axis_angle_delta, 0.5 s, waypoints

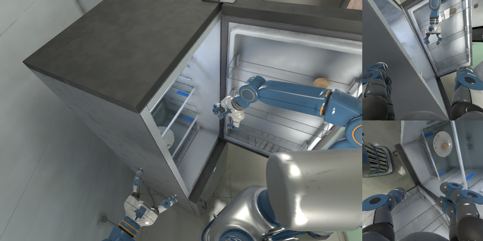R 389 -194 458, 36 18 -91, 93 -15 34, 56, tips 0 -40 116, 15 39 117, -16 38 117. L 327 202 532, 32 -94 -12, -89 -26 -36, 115, tips 0 72 116, 15 -71 117, -15 -71 117. Camera 71 181 1168, 51 -27 -82, -64 -75 -15

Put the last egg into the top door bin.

right position: 9.1 8.2 -15.5; rotation: 0.57 0.20 -0.80 25.8; thumb: 0.0 -0.1 0.0; index: 0.0 0.0 0.0; middle: 0.0 0.0 0.0
left position: 0.0 0.0 0.0; rotation: -0.15 0.19 -0.97 0.1
